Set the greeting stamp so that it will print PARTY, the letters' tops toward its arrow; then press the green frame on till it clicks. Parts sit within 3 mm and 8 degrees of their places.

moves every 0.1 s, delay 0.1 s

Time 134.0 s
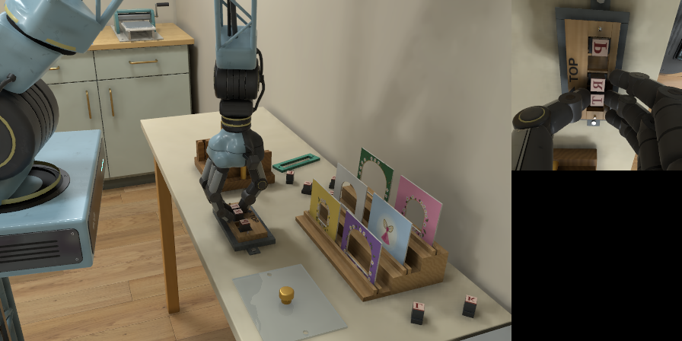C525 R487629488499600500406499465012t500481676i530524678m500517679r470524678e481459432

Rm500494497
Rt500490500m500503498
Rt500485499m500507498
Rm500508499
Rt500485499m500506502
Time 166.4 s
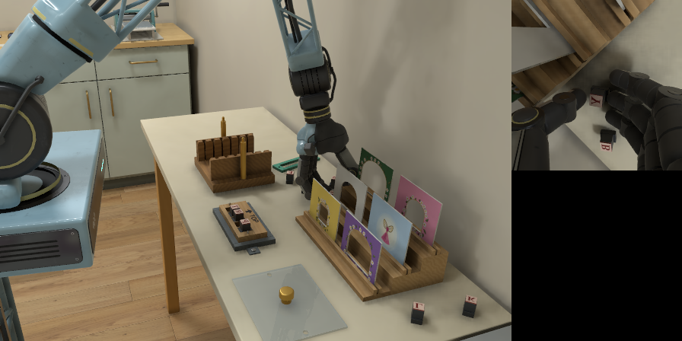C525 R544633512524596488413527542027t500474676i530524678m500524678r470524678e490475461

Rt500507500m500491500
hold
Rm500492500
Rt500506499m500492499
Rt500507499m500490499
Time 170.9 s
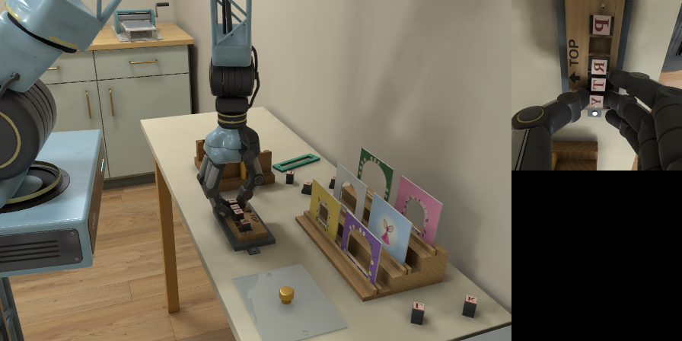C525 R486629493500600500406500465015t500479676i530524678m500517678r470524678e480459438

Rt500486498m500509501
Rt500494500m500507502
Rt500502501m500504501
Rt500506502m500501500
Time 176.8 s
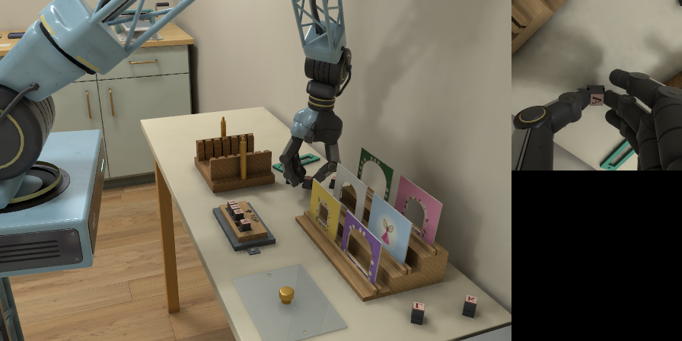C525 R531627524491600504407491536012t500481677i530524678m500517679r470524678e500480445

R482470478499529500500
R478482474499536500500
R479490474499538499500
R479496476499539499500
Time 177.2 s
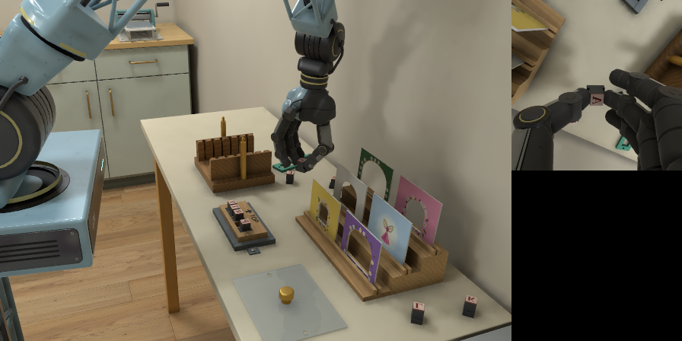C525 R524613516494600506429492570012t500481677i530524678m500517679r470524678e484463441

R479498476498539500500
R479498476498539500500
R479499475498538500500
R478499475499538500500
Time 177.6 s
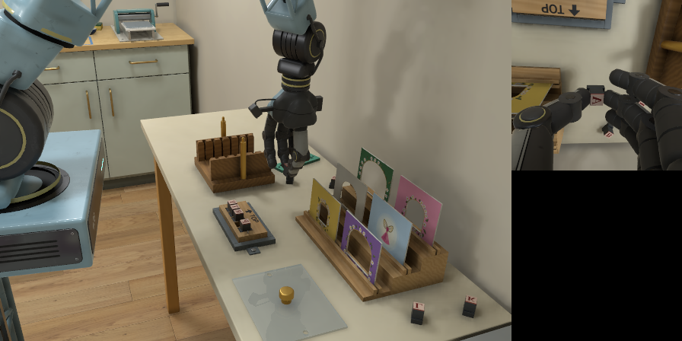C525 R516613507498600507471493596012t500481677i530524678m500517679r470524678e474456442

R479500475499539500500
R479500476498539500500
R479500477498538501500
R479500476498538501500
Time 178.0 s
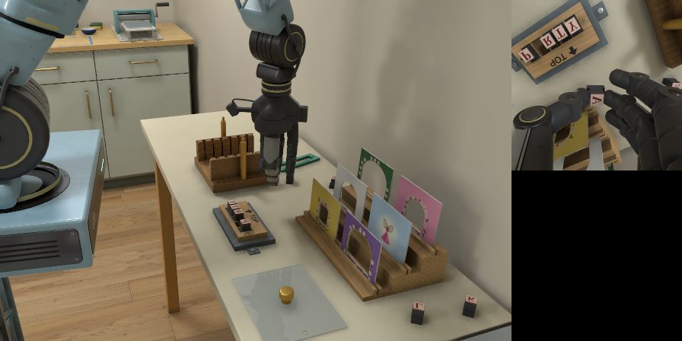C525 R506613496502600505533494594012t500481677i530524678m500517679r470524678e459448445

R480501475498539501500
R479502476498539501500
R479504477498537501500
R479510477499532501500
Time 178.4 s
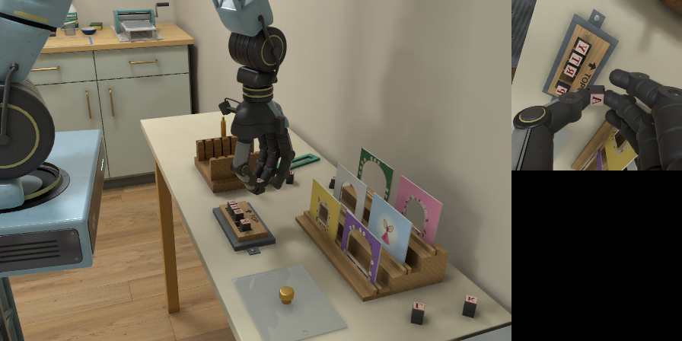C525 R498614486503600503578496562012t500481677i530524678m500517679r470524678e450445447

R481515478499525500500
R488516485499515500500
R495514494
R499509499
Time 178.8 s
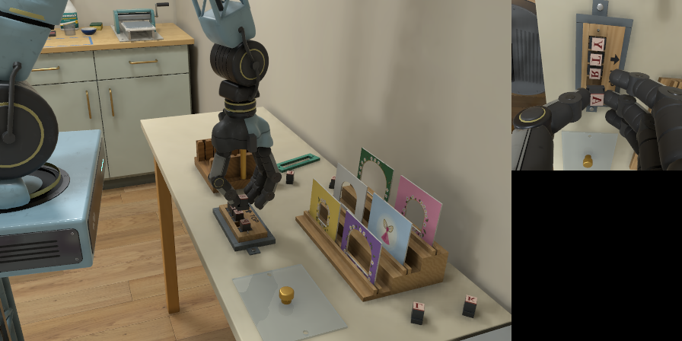C525 R491619478503600501593497536012t500481677i530524678m500517679r470524678e451446450

R499505499
hold
hold
R501500500
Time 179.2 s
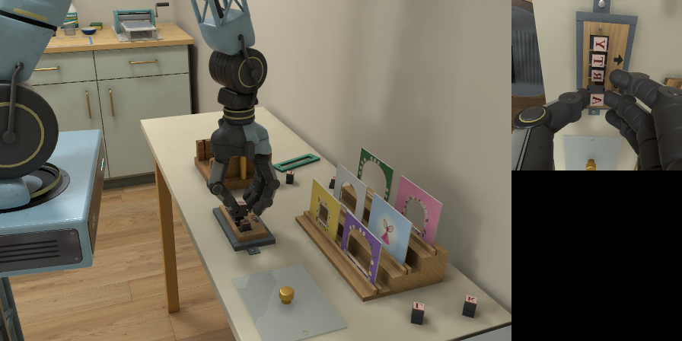C525 R491621478502600501593498536012t500481677i530524678m500517679r470524678e452446451

hold
hold
R500502500501501499500
R500505500501501498500
R499509500501501497500
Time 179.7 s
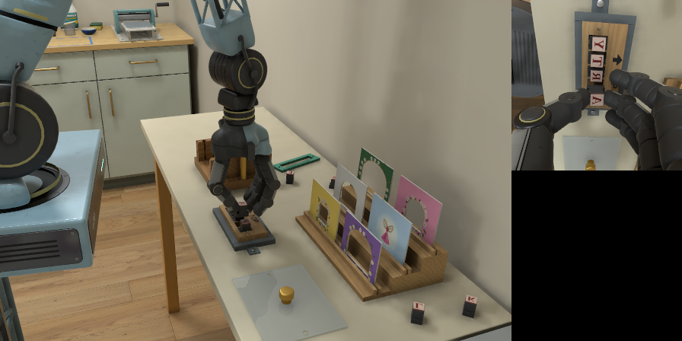C525 R491622478504600502593496535012t500481677i530524678m500517679r470524678e452447452

R499511501501500496500
R499512500501500497500
R500511499
R500509499
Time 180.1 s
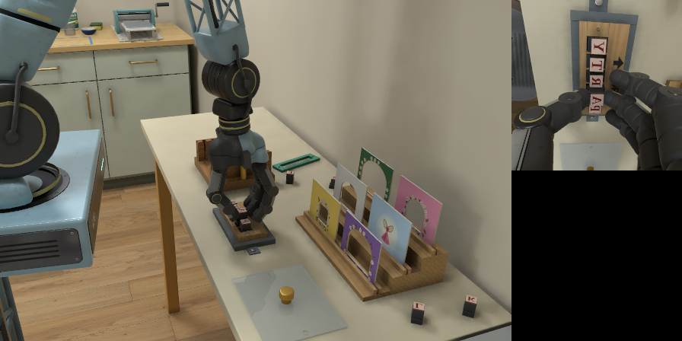C525 R491627478507600503593492535012t500481677i530524678m500517679r470524678e455449456

R500507500
R500504500
hold
Rt500501499m500496498
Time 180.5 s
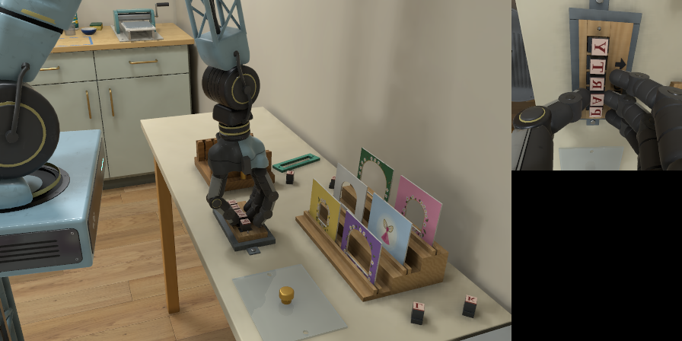C525 R491629478507600503593492535012t500481676i530524678m500517679r470524678e456450457

Rt500501498m500495497
Rt500489499m500504498
Rt500487498m500507498
Rt500486499m500509500
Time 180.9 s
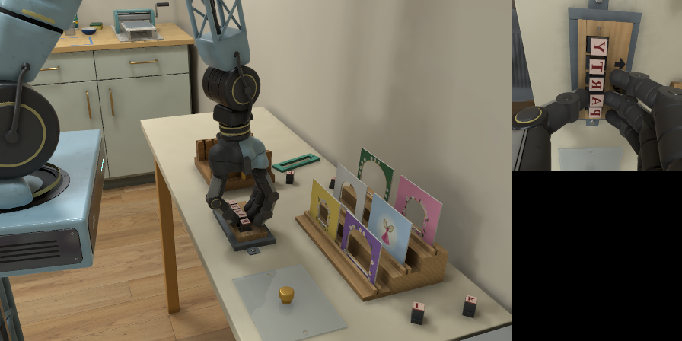C525 R491629478507600503593492535022t500474675i530524678m500520677r470524678e457450457

Rt500491500
Rt500500501m500502501
Rt500505501
Rt500506501m500499500
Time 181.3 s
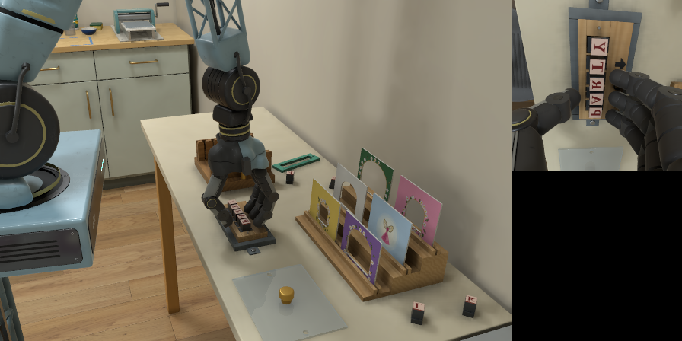C525 R491629478507600503593492535035t500467675i530524678m500526678r470524678e457450457

hold
Rt500503500
hold
hold
R500492500
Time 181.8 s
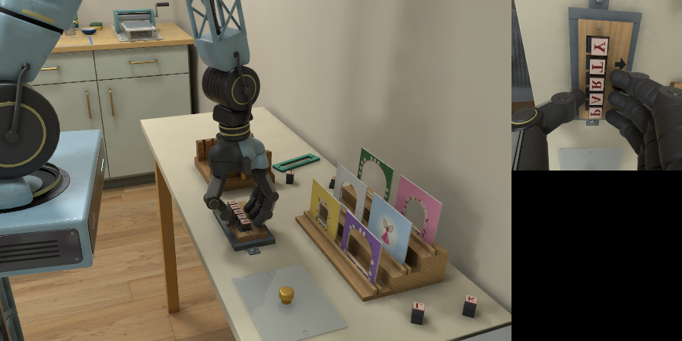C525 R491629478507600503593492535029t500473676i530524678m500525678r470524678e456450457

R500483500500500501500
R500471500499500503500
R500466500499500504500
R501472501498499505500
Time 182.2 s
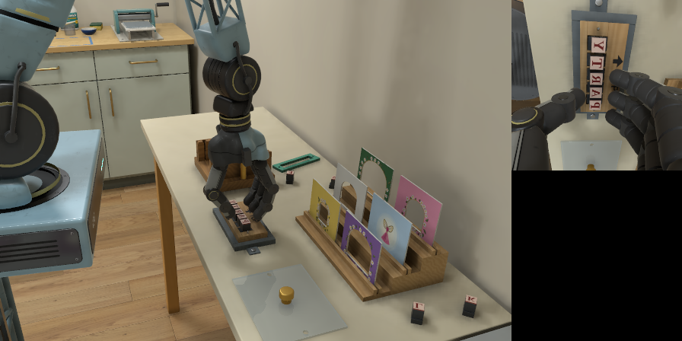C525 R491621478505600502594495535029t500473676i530524678m500525678r470524678e449445449

R501484501498499505500
R501495501
hold
hold
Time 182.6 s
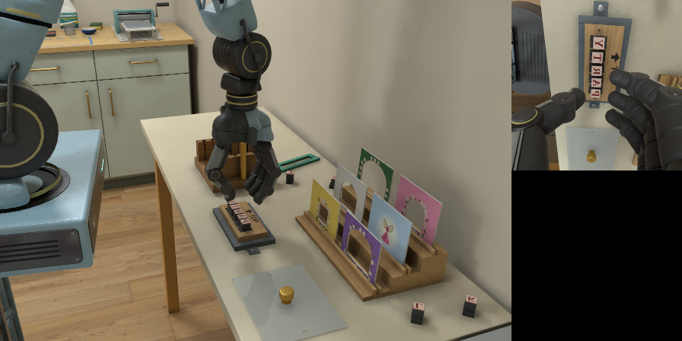C525 R491615478500600500593500536029t500473676i530524678m500525678r470524678e447443447

Rt500497502i500505502m500503501r500505502
Rt500482506i500523504m500518505r500523504
Rt500458506i500557502m500541505r500557502
Rt500442499i500578488m500550500r500578488
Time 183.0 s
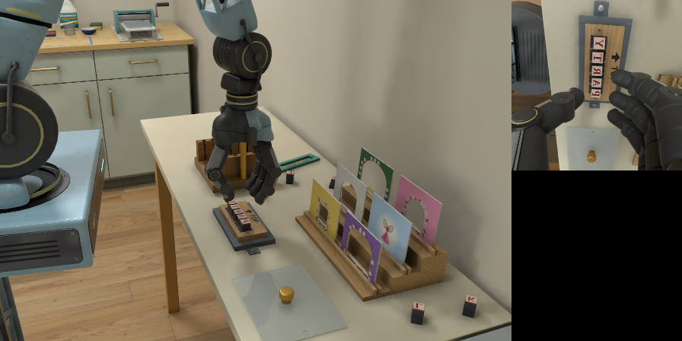C525 R491615478500600500593500536038t500468678i530531680m500530680r470531680e447443447

Rt500451495i500567480m500547495r500567480
Rt500469493
Ri500516490r500517489
Ri500513490r500512491
